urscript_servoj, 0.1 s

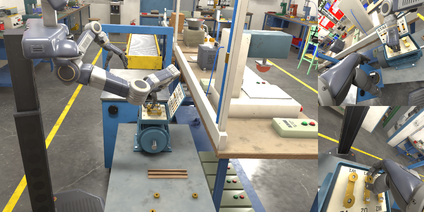R joints 17 73 -75 52 103 -102 -103, 497 -76 995, 0 0 -100, -77 64 0, 20, tips 15 29 124, 24 63 125, 6 64 124, -10 40 65, -21 39 59. L joints -89 81 50 130 -85 -97 -35, 351 89 1182, 0 0 -100, -100 0 0, 96, tips 15 12 123, 21 -106 124, 4 -106 125, -13 -107 122, -28 -104 102. Torso joints 659. Base. Camera 10 -1350 1631, 36 83 -42, 93 -37 5
servoj([0.2962, 1.2809, -1.3027, 0.9061, 1.8009, -1.7752, -1.8052]) # right
rq_move(202) # right
set_thumb([0.015, 0.029, 0.124]) # right
set_index([0.024, 0.063, 0.125]) # right
set_middle([0.006, 0.064, 0.124]) # right
set_ring([-0.010, 0.040, 0.065]) # right
set_little([-0.021, 0.039, 0.059]) # right
servoj([-1.5465, 1.4195, 0.8803, 2.2682, -1.4916, -1.6856, -0.6185]) # left
rq_move(0) # left
set_thumb([0.015, 0.012, 0.123]) # left
set_index([0.021, -0.106, 0.124]) # left
set_middle([0.004, -0.106, 0.125]) # left
set_ring([-0.013, -0.107, 0.122]) # left
set_little([-0.028, -0.104, 0.102]) # left
set_torso([0.659])
set_base([0.000, 0.000, 0.0000])

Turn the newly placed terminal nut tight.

servoj([0.3071, 1.2793, -1.3090, 0.9196, 1.8067, -1.7574, -1.7789]) # right
rq_move(246) # right
set_thumb([0.017, 0.052, 0.116]) # right
set_index([0.022, 0.054, 0.122]) # right
set_middle([0.006, 0.055, 0.121]) # right
set_ring([-0.010, 0.040, 0.062]) # right
set_little([-0.020, 0.039, 0.056]) # right
servoj([-1.5469, 1.4181, 0.8821, 2.2706, -1.4896, -1.6850, -0.6196]) # left
